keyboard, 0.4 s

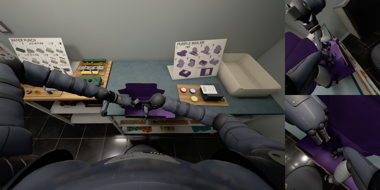R 15 636 261, -16 90 -40, -16 37 91, 63, tips 15 7 124, 24 86 125, 6 85 124, -9 40 66, -21 39 59. L -97 611 298, 8 99 13, -100 9 -2, 42, tips 15 -18 124, 24 -76 125, 7 -76 125, -10 -40 66, -21 -39 59. Base. Head 0 57. Camera 1548, 0 84 55, 100 0 0

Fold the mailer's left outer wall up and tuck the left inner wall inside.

R> z10 L> f2 i1 j3 x17 thumb 0 -5 -1 index 0 1 0 middle 0 3 -1 ring 0 0 -2
